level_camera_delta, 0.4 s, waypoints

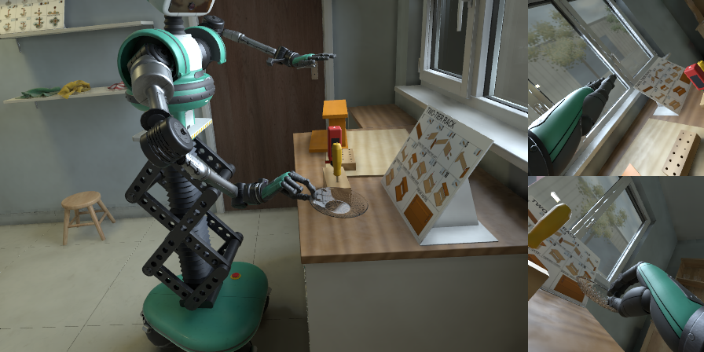R 93 454 999, 83 41 -37, 38 -91 -16, 0, tips 16 41 124, 24 54 125, 8 53 126, -10 43 56, -22 42 50. L 197 214 1604, 47 78 -41, -52 62 58, 29, tips 55 -104 74, 27 -144 97, 4 -153 102, -18 -145 97, -40 -123 85. Base. Camera 1291, -3 36 93, 100 9 0

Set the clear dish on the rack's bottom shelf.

R496497502500500499500t502526488i496486494m496484490r500500500l500500500 L495498502500500499499t500500500i500500500m500500500r500500501l500501501 B419520503
